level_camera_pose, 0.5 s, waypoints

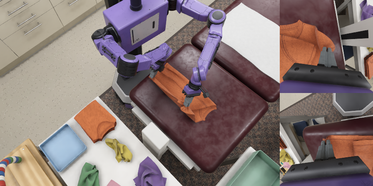R 38 1211 646, -31 90 -29, 66 43 62, 4. L 232 1154 425, -22 85 -49, -88 -38 -27, 4. Base. Camera 2024, -3 92 40, 100 4 0
R510803411469590471566543562004 L558788356478585451412462473004 B500500500

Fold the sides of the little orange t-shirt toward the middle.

R513804415456580459558560554000 L566793364468577445422446470006
